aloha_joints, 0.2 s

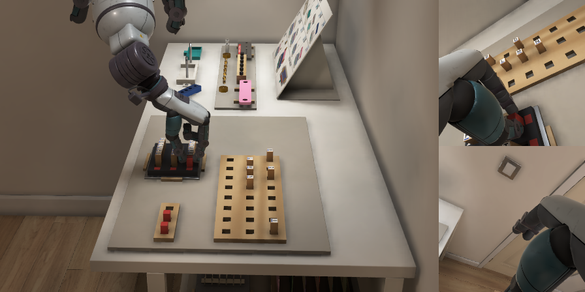R joints 99 50 -64 114 -114 94 -123, 669 -182 522, 0 0 -100, 100 0 0, 119, tips 21 -14 152, 30 130 154, 6 130 155. L joints 94 54 -120 112 29 -62 103, 631 277 60, 0 1 -100, -95 -31 -1, 1, tips 21 -43 154, 24 -73 155, 9 -56 79. Torso joints 552. Camera 984 -1036 768, -19 87 -45, 98 21 -1
[1.649, 0.946, -2.089, 1.959, 0.499, -1.089, 1.801, 0.01, 0.021, -0.043, 0.154, 0.024, -0.073, 0.155, 0.009, -0.056, 0.079, 1.727, 0.873, -1.124, 1.985, -1.993, 1.644, -2.142, 1.00, 0.021, -0.014, 0.152, 0.030, 0.130, 0.154, 0.006, 0.130, 0.155, 0.552]

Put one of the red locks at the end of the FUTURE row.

[1.638, 0.940, -2.087, 1.953, 0.490, -1.087, 1.808, 0.00, 0.023, -0.052, 0.151, 0.025, -0.063, 0.152, 0.009, -0.056, 0.079, 1.727, 0.873, -1.124, 1.985, -1.992, 1.644, -2.142, 1.00, 0.021, -0.014, 0.152, 0.030, 0.130, 0.154, 0.006, 0.130, 0.155, 0.552]
